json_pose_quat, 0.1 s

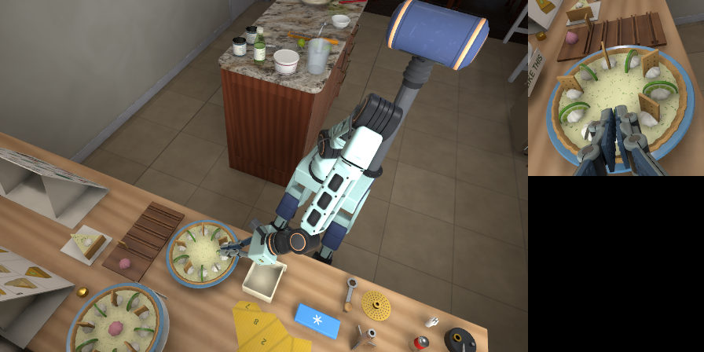R 533 -84 90, 33 -72 -61, -91 -41 0, 3. Base. Camera 806 234 979, -51 -35 -78, -60 80 3
{"arm": {"position": [0.533, -0.084, 0.090], "rotation": [0.238, 0.754, -0.487, 0.372], "gripper": 0.003}, "base": [0.000, 0.000, 0.000]}

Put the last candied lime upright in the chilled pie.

{"arm": {"position": [0.533, -0.084, 0.079], "gripper": 0.000}}
